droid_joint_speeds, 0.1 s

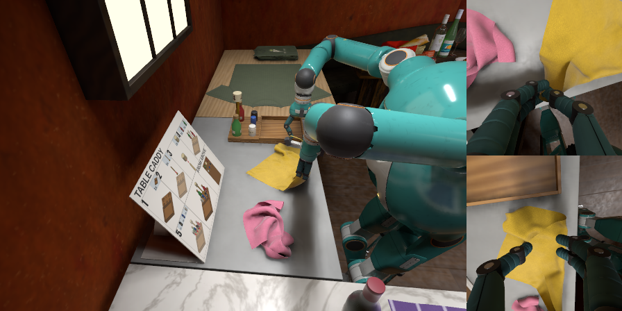R joints 70 78 -61 132 86 -79 -105, 350 -222 96, 1 9 -100, -100 8 0, 36, tips 0 -27 146, 12 26 147, -12 26 147. L joints 113 44 -98 122 -92 63 -10, 352 24 105, 7 -7 -100, -36 -93 4, 0, tips 0 5 145, 12 -1 147, -12 -4 148. Torso joints 463. Base. Camera 484 719 711, 11 -78 -61, -99 -11 -4

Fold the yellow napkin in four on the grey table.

[0.40, -0.65, -0.06, -0.45, -0.04, -0.42, 0.52, 0.71, 0.000, 0.000, 0.000, 0.000, 0.000, 0.000, 0.000, 0.000, 0.000, 0.00, 0.01, 0.00, 0.01, 0.00, 0.00, 0.00, 1.00, 0.000, 0.000, 0.000, 0.000, 0.000, 0.000, 0.000, 0.000, 0.000, 0.000, 0.000, 0.000, 0.00]
